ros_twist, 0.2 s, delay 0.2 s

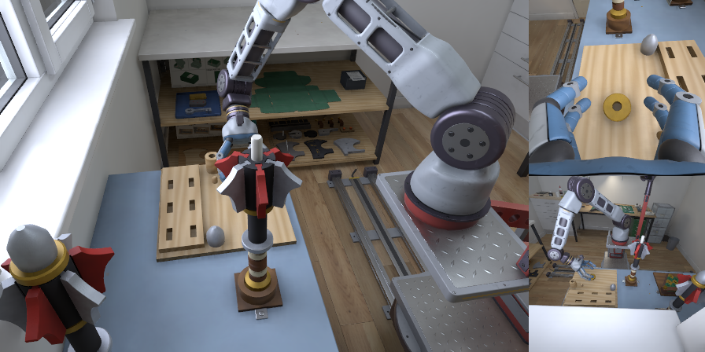R 715 -209 76, 0 79 -61, 100 -1 -1, 85, tips 19 -50 147, 18 51 147, -18 51 147, -18 -50 147. Base. Camera 791 545 686, -13 -77 -63, -99 16 1

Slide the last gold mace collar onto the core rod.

twist: {linear: {x: -0.001, y: -0.001, z: -0.053}, angular: {x: 0.00, y: 0.00, z: 0.00}}
gripper: {position: 0.058}
thumb: {thumb_x: 0.000, thumb_y: 0.010, thumb_z: 0.000}
index: {index_x: 0.000, index_y: -0.031, index_z: 0.000}
middle: {middle_x: 0.000, middle_y: -0.032, middle_z: 0.000}
ring: {ring_x: 0.000, ring_y: 0.025, ring_z: 0.000}
cmd_vel: {linear: {x: 0.000, y: 0.000}, angular: {z: 0.00}}
